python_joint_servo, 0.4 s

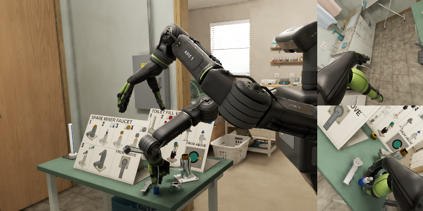R joints 89 -1 -121 43 -89 98 -36, 577 -134 47, 0 0 -100, -19 -98 0, 25, tips 15 27 124, 23 67 126, 6 67 125, -10 40 66, -21 40 59. L joints 109 31 -69 80 73 -98 45, 568 164 421, 0 0 -100, -100 0 0, 96, tips 15 12 123, 21 -106 124, 4 -106 125, -13 -107 122, -28 -104 102. Torso joints 462. Base. Camera 425 1043 572, 11 -98 -16, -99 -10 -5
right.servo_j([1.555, -0.024, -2.115, 0.753, -1.556, 1.712, -0.627])
right.gripper.move(0.025)
right.move_thumb(0.015, 0.027, 0.124)
right.move_index(0.023, 0.067, 0.126)
right.move_middle(0.006, 0.067, 0.125)
right.move_ring(-0.010, 0.040, 0.066)
right.move_little(-0.021, 0.040, 0.059)
left.servo_j([1.901, 0.545, -1.207, 1.393, 1.268, -1.709, 0.777])
left.gripper.move(0.096)
left.move_thumb(0.015, 0.012, 0.123)
left.move_index(0.021, -0.106, 0.124)
left.move_middle(0.004, -0.106, 0.125)
left.move_ring(-0.013, -0.107, 0.122)
left.move_little(-0.028, -0.104, 0.102)
torso.move(0.462)
base.move(0.000, 0.000, 0.000)

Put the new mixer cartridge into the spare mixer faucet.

right.servo_j([1.554, -0.022, -2.115, 0.755, -1.558, 1.711, -0.627])
right.gripper.move(0.017)
right.move_thumb(0.015, 0.031, 0.124)
right.move_index(0.023, 0.062, 0.126)
right.move_middle(0.006, 0.063, 0.125)
